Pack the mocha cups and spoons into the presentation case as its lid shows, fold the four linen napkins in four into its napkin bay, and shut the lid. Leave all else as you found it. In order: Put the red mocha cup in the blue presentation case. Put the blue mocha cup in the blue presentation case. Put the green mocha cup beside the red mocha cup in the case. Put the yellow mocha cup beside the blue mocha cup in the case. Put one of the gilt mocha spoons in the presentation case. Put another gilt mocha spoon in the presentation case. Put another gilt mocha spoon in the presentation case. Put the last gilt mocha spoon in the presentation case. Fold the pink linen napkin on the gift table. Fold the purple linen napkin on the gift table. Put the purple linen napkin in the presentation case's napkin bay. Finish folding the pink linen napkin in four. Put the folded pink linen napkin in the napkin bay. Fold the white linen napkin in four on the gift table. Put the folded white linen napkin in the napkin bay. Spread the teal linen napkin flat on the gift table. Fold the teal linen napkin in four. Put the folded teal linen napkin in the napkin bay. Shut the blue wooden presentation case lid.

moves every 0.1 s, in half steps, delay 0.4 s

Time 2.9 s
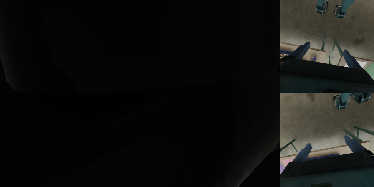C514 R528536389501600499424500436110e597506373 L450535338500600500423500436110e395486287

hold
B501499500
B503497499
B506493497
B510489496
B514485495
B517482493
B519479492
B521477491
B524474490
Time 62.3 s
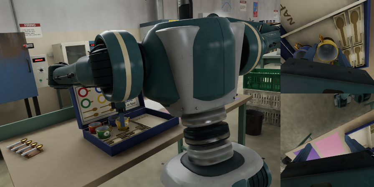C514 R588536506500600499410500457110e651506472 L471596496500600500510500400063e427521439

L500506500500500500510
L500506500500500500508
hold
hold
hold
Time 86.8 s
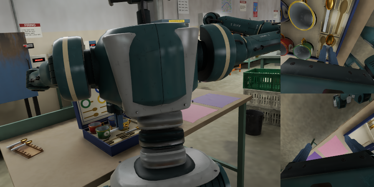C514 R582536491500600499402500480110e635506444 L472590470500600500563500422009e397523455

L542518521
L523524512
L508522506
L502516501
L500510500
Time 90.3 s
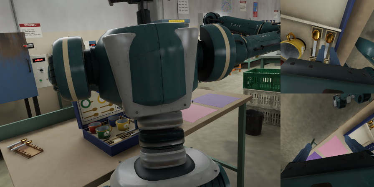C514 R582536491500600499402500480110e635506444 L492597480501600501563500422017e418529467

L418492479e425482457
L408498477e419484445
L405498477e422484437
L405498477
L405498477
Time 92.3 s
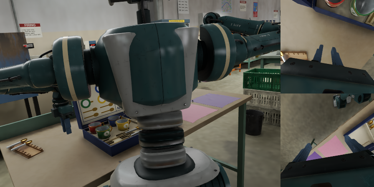C514 R582536491500600499402500480110e635506444 L409588467501600500567500426028e371515404

L406506520499492502500e500494510
L406504523500492500500
L407506521502490501500
L406506520502490501500
L407506521500492500500
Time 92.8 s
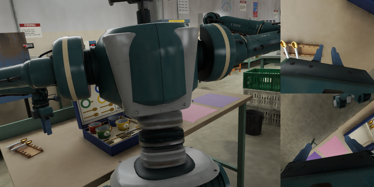C514 R582536491500600499402500480110e635506444 L384590473501600500573500432028e371514401

L416508520499492502500
L429514515500492503500
L453522510
L474532505
L490538503
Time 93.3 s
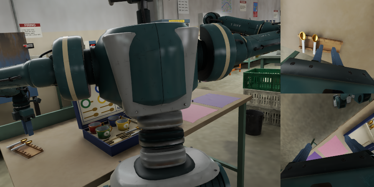C514 R582536491500600499402500480110e635506444 L359591479501600500579499438028e371515407

L496540502
L497540500
L500538500
L501528498
L500518500
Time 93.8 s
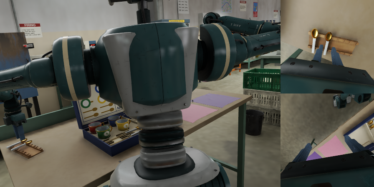C514 R582536491500600499402500480110e635506444 L348598481500600500581500441028e373518414

hold
hold
hold
L500500500500500500492
hold
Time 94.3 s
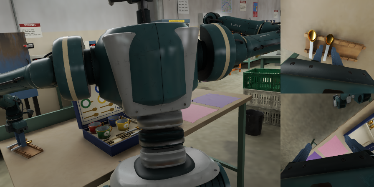C514 R582536491500600499402500480110e635506444 L347607481500600500581500441028e374522417

L500500500500500500492
hold
L500500500500500500494
hold
L500500500500500500496
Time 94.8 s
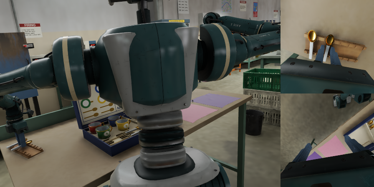C514 R582536491500600499402500480110e635506444 L347607481500600500581500441020e374522417

hold
L500500500500500500496
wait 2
L500494500
L500486500
L500474500
L501464498
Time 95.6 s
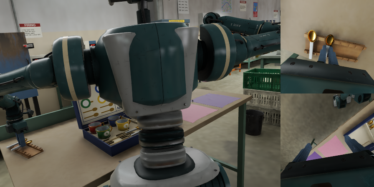C514 R582536491500600499402500480110e635506444 L347607481500600500581500441009e374522417

L504458498
L510458497e495478484
L528466493498502499500e495478476
L547476487498504499500
L566486482500506500500
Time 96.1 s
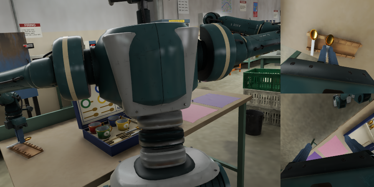C514 R582536491500600499402500480110e635506444 L347601481500600500581500441009e373520415

L580490479500508500500
L585494479498508499500
L587494477498508499500
L587494477498508499500
L587494477501508498500
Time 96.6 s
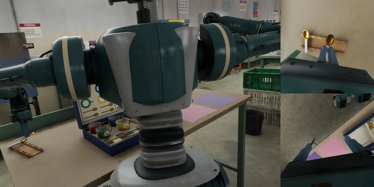C514 R582536491500600499402500480110e635505444 L359594478500600501579501438009e371515408

L587494477501508498500
L587494477498508499500
L588494478498508499500
L588494478500508500500
L587494477500508500500
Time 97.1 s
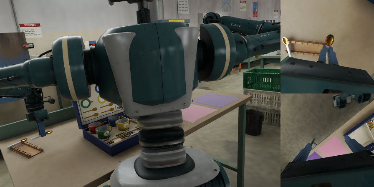C514 R582536491500600499402500480110e635505444 L382592472500600501574500433009e371514401

L587496477498508499500
L587496477498508499500e502498531
L587494477500510500500e502496534
L586492481500508500500e503504540
L585496483500506500500e508510550
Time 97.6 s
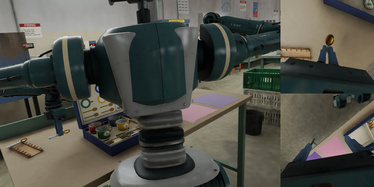C514 R582536491500600499402500480110e635505444 L405590466500600501569500428009e371515401

L584500490498504499500
L581504495
L580504499
L579504501
L579504501
